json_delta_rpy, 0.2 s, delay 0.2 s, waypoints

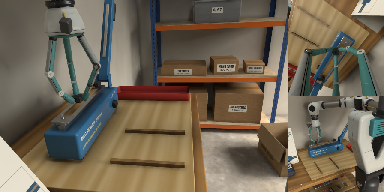R 610 66 153, -1 0 -100, 100 1 -1, 21, tips 0 -17 199, 13 8 199, -15 9 199. Base. Camera 351 551 349, 18 -91 -36, -98 -17 -6

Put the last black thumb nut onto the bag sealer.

{"arm": {"position": {"x": 37.0, "y": 32.8, "z": -6.0}, "rotation": {"roll": 0.2, "pitch": -0.8, "yaw": 19.9}, "grip": 0.04, "thumb": {"thumb_x": 0.0, "thumb_y": 11.2, "thumb_z": -3.4}, "index": {"index_x": -15.7, "index_y": -9.1, "index_z": -6.0}, "middle": {"middle_x": 15.9, "middle_y": -10.8, "middle_z": -6.8}}, "base": {"forward": 0.0, "left": 0.4, "turn_left": 0.0}}
